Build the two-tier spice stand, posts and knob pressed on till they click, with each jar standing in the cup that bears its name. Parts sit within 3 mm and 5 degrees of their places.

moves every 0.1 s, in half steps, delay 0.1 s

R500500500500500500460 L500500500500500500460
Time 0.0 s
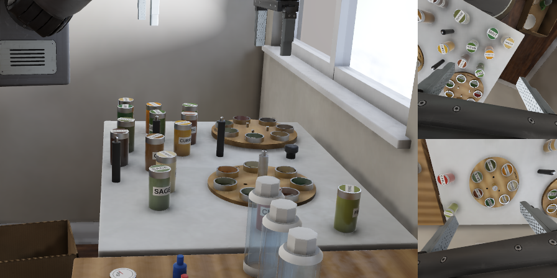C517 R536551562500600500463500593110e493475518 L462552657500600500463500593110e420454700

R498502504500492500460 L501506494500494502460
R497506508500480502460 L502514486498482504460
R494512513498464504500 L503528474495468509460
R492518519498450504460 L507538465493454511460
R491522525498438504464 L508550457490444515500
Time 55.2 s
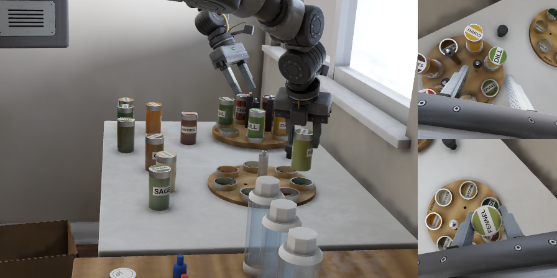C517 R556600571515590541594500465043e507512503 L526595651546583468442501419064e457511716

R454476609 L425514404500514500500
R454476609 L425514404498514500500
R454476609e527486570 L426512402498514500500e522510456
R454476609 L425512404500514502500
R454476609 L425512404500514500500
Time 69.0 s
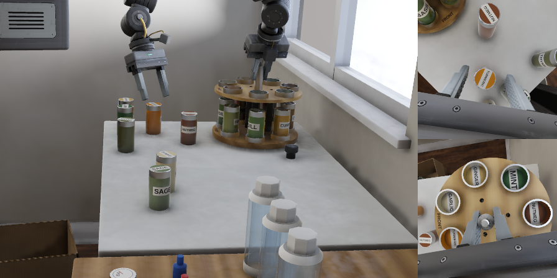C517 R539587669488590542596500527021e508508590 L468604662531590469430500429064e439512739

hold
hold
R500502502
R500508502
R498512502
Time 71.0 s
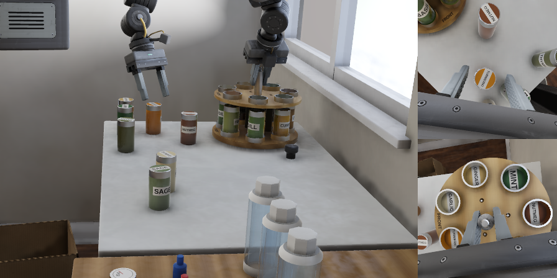C517 R538591669488590542596500527021e508511591 L468604662531590469430500429064e439512739

L500504500
L500524500
L498548500
L498558502
L498550502
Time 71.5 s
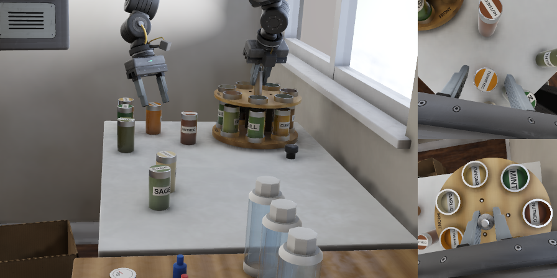C517 R538591669488590542596500527021e508511591 L468611662531590469430500429064e438520739

R498502500 L500534500
R498506500 L498518498
hold
hold
hold
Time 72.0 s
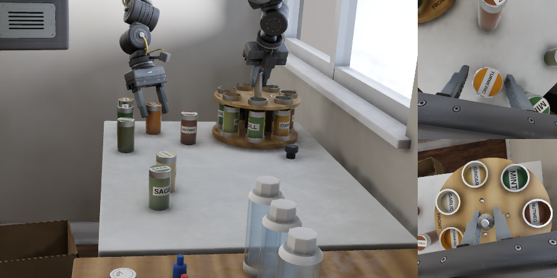C517 R538592669488590542596500527021e507511591 L468616662531590469430500429064e437524739

R500500500500500500519 L500500500500500500471
hold
hold
hold
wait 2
R500490498 L502490500
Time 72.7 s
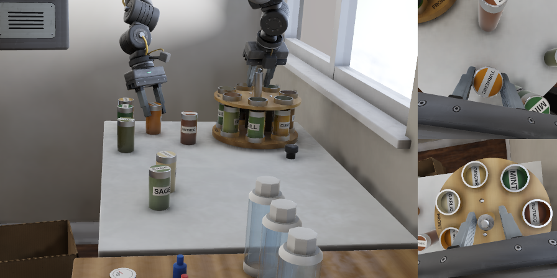C517 R538592669488590542596500527040e507512591 L468616662531590469430500429043e437524739

R501472496 L506472499
R503448494500502500500 L519452496e518446488
R503426488 L537436493e527434481
R514428471500506500500 L556426489
R525450445500510500500 L568422486
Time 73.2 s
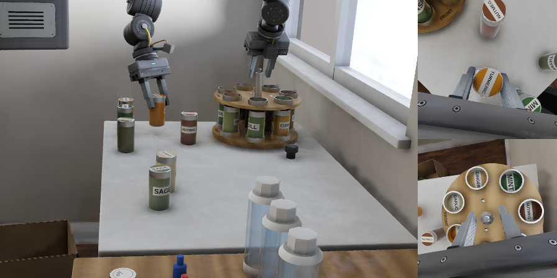C517 R539581667489590542597499526040e509504587 L473607661531590469430500429043e441513736

R538482422500516500518 L578418486
R544522411500518502500 L581420484
R546546409500518502500 L581420484
R544556411500518500500 L580420486e523436463
R541556412500518500500 L587432485
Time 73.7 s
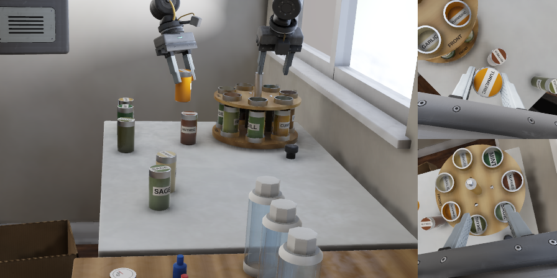C517 R549583648494590543599500513058e516505567 L493587657531590469430500429043e447497728

R541560414500518500500 L595448484
R536574422500516500500 L597472482
R529586443500512500500 L595482484
R519594462500508500500 L580492486
R511594473 L562494490
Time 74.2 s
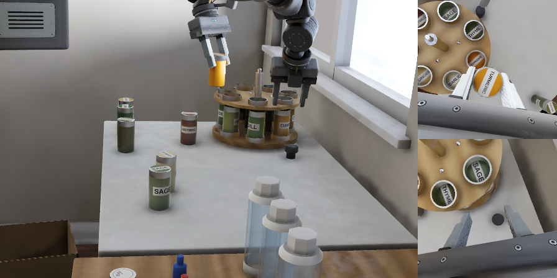C517 R557601630500590543600500499058e518517556 L516577653531590469430500429043e455493716

R508576481500504498500 L537496495
R506560487 L516496498
R503536490500502500500
R501516496
hold
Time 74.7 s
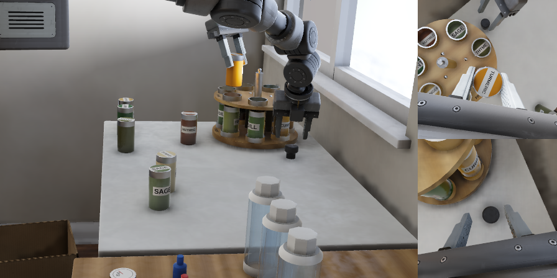C517 R559616626501590543600500497058e517526556 L523577652531590469430500429043e457494713

hold
hold
R502520502 L498522502
R503542504 L498542502
R503552504 L498550504
R503540504 L500534502500500500500
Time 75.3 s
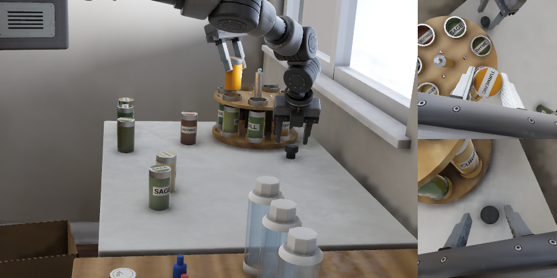C517 R560622626501590543600500497058e516530560 L522582652531590469430500429043e458498713

R500528500 L498522500
R498516500 L498514498
hold
hold
hold
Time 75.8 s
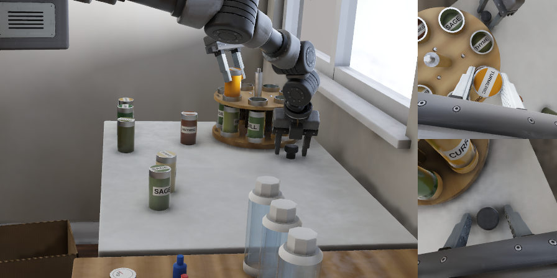C517 R560627626501590543600500497058e515533562 L522587652531590469430500429043e458500713

R500500500500500500460 L500502500500500500513
R500500498500500500460
R500500498500500500460
R500498500500500500460
L500498500
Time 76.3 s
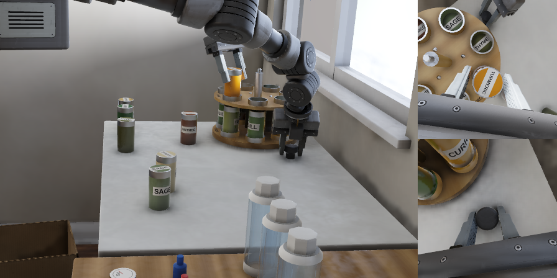C517 R560627626501590543600500497034e515533562 L522587652531590469430500429056e458501713

hold
R500490502 L500488500
R498474502 L500472500
R497450506 L496446499
R493430511 L490426497
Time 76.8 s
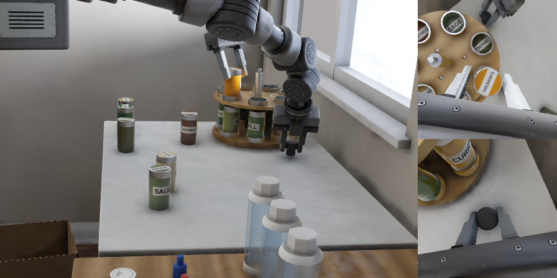C517 R560622627501590543600500497033e516530560 L522582652531590469430500429056e457497713

R490410517 L471428486502500502508e486440500
R490400519 L439456472503500504500
R489394521 L414492459505500505500
R487396523 L405522454503500504500
R484402534 L405542456503500504500
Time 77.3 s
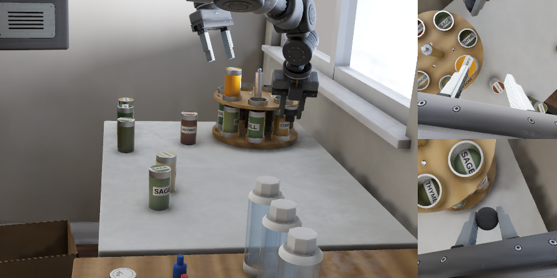C517 R557598632501590543600500497033e518514556 L507574645529591472430500429064e455488713

R475414551 L405552456503500504500
R465426570 L407554456503500504500e520520470
R458436579 L405554456503502504500e523520463
R457444583 L407554456505502505500
R457448585 L407554456505500505500
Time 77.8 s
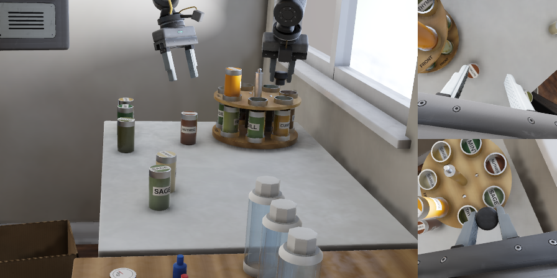C517 R549580648501590543600500497033e516503566 L484587634526593475430501429064e460494706

R457460583 L407554454503500506500
R460476580 L409554456503500504500
R465492570 L411552458503500504500
R473502553 L418546461503500504500e525528414
R484506532 L434538467503500504500e520528420
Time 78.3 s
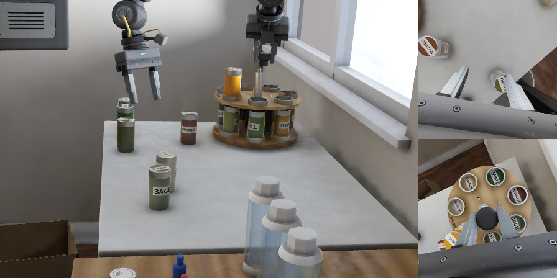C517 R540575666501590543600500497033e511501581 L461600624522595478430500429064e467503688

R492502515 L449530473e514524435
L468518484
L485508494
L496502499
hold
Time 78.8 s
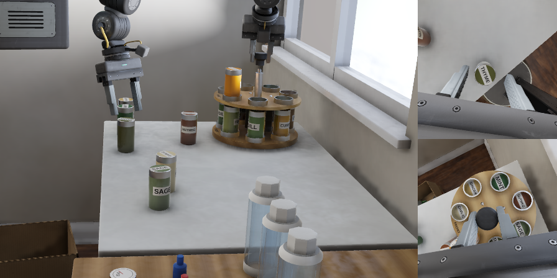C517 R539575668501590543600500497033e510501583 L454604620521595479430500429064e469507679

hold
R500508498
R500514498
R500520498
R500522500
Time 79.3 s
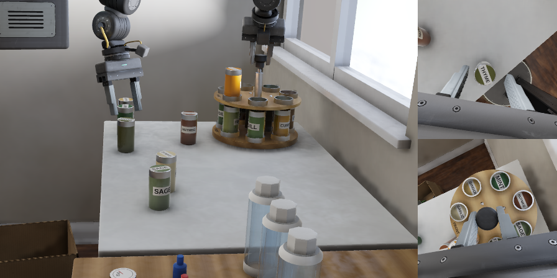C517 R539577668501590543600500497033e511502583 L454604620521595479430500429064e469507679

R500520500
R500514500
hold
hold
R500512500
R500522500
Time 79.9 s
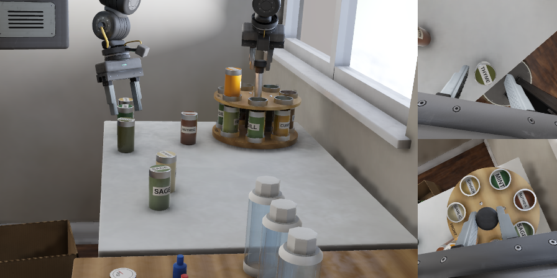C517 R539580668501590543600500497033e511504583 L454604620521595479430500429064e469507679

R500530500
R500536500
hold
R500534498
R500520498
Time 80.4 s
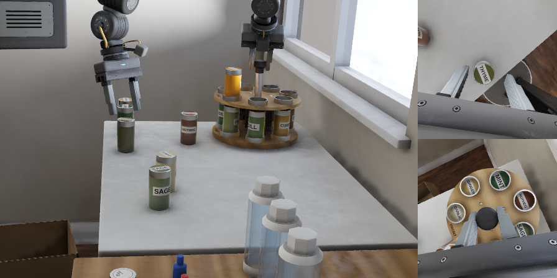C517 R539580668502589545600499497033e511505583 L453604620521595479430500429064e469507679

R500506498
R500500498
R500496498
R500494498
hold
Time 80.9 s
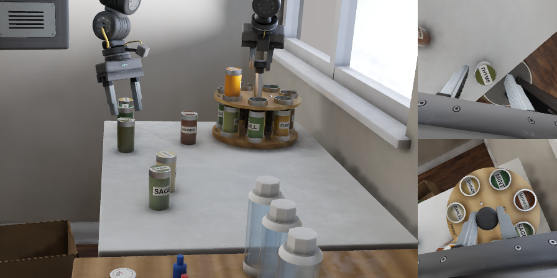C517 R539580668501590543600500497033e511504583 L454604620521595479430500429064e469507679

hold
hold
L500526500
L500550500
L500558500
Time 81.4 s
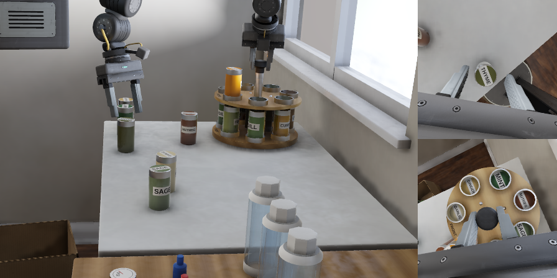C517 R539580668501590543600500497033e511504583 L454609620521596479430500429064e469512680

L500550502
R498500500 L500534500
R498502500 L500518500
L500506498
L500502500
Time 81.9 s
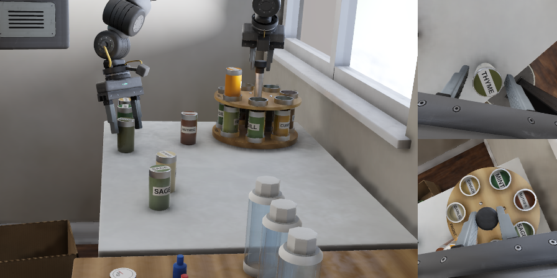C517 R539580668501590543600500497033e511504583 L454616620521595479430500429064e469520681

hold
R498500500500500500517 L500500500500500500471
hold
hold
hold
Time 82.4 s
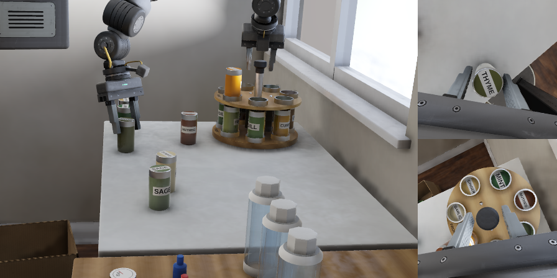C517 R539580668501590543600500497050e511504583 L454616620521595479430500429044e469520681

hold
hold
R500498498
R499482496
R497462492
R489448474500496500500
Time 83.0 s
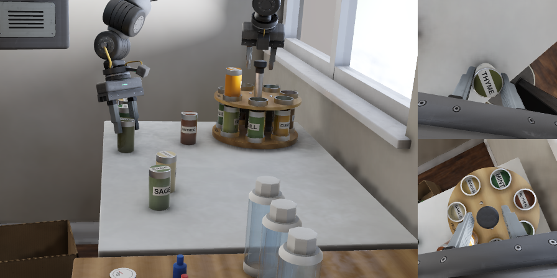C517 R539577668501590543600500497050e511502582 L454616620521595479430500429043e469520681

R480448453498492500514
R467472427498486500500
R457500408496484501500 L500496500
R455522395496482501500 L504480501
R455528395496482501500 L512462503
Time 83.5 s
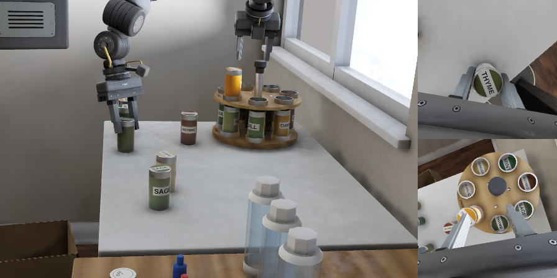C517 R531572650497591541600500508064e516497562 L455615620521595479430500429043e469519682

R453530395496482499500 L531446510502498500500
R451530395496482499500 L550438516
R453528397496480501500 L572432519500496500500e489424543
R455530395496480501500 L584428523498496500500
R455530395496482501500 L590428525500494500500
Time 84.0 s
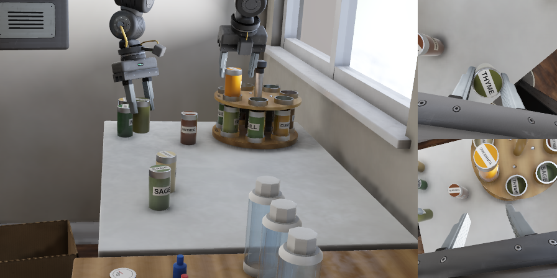C517 R519580624491592538597500524064e517500538 L468600624521596480431500427043e467502689

R455530395496482499500e489508410 L590428525500494500500
R453530395496482499500e485506413 L588430523
R453528397496482499500e481508415 L588430523500496500500
R453530395496482499500e475514414 L588430525500494500500
R454528397496482499500e470516416 L588428525500494498500
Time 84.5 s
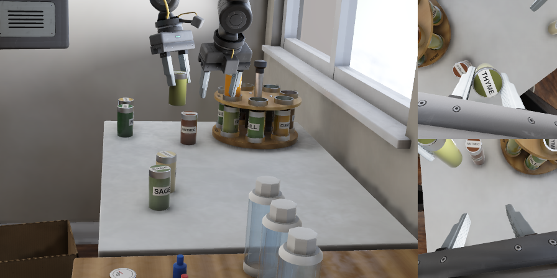C517 R508587598487593533592499538064e512503516 L490583630522596481435500424043e463489697

R456528398496482499500e468512417 L588430525500496498500
R455528395496480499500 L590428525500496498500
R455528395496480499500 L590430525500494500500
R453532395496482499500 L592436526500494500500
R456528398498482500500 L597452526500494500500
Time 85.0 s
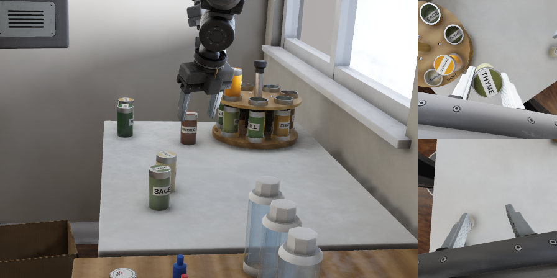C517 R496594572483594528585500553064e502507495 L513565636522596482438500422043e460480695

R455528395498482500500 L603474529500494498500
R456528398496482498500 L595514526500494498500
R456528400496482498500 L584548523
R459526406496484498500 L562574518500496498500
R464522417496486499500 L543580513
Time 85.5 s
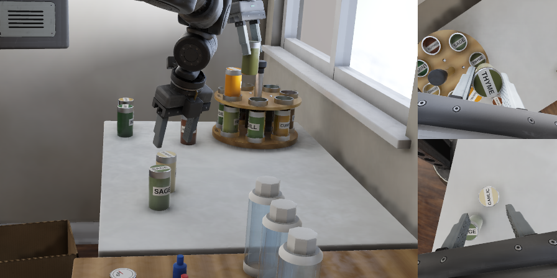C517 R486601547480595524576499565064e485512476 L535570642523596482441500419043e465488685

R470518434496488499500 L525572509
R478512453498492500500 L515552506
R489506474 L507528505500498500500
hold
R500500500
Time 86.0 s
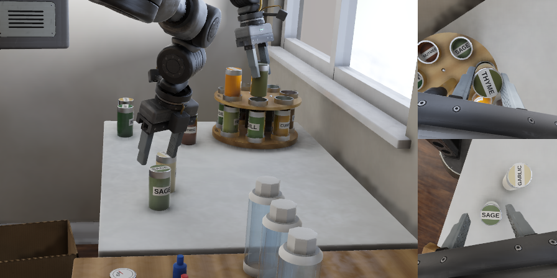C517 R481604536479595521572500569064e477514469 L539581644524596483442500418043e468497682

hold
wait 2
R504524501 L500506498
R506548501 L502514498
R506560501 L502524500
R504550501 L502526500
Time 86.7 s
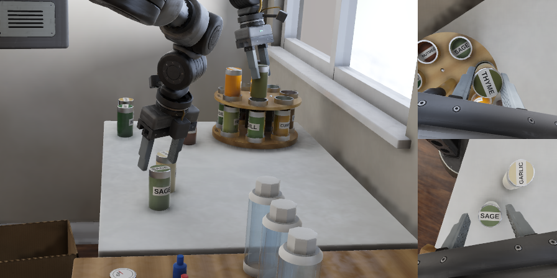C517 R482610537479595521572500569064e479516471 L539583644524596483442500418043e468498681

R500534500 L500522502
R498516502 L498514500
R498506500
hold
hold
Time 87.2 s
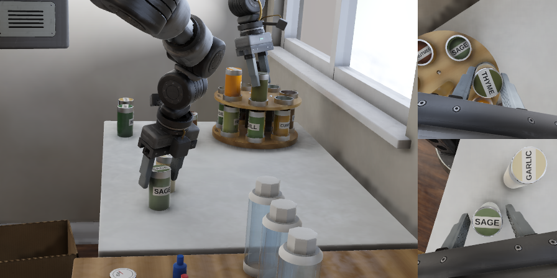C517 R482616537479596521572500569064e481517472 L539587644524595483442500418043e468501681

R500500500500500500471 L500502502500500500513
hold
hold
hold
hold
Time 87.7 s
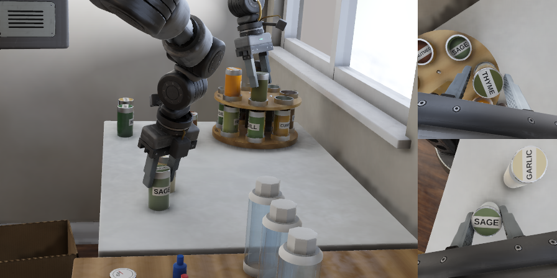C517 R482616536479595521572500569043e481517472 L539587644524595483442500418056e468501682

hold
R500496502 L500496500
R503480504 L500480500
R507458511500502500500 L498460500500502500500
R512434518500504500500 L490434501500504500500
R513418526500506500500 L476422501498508500508
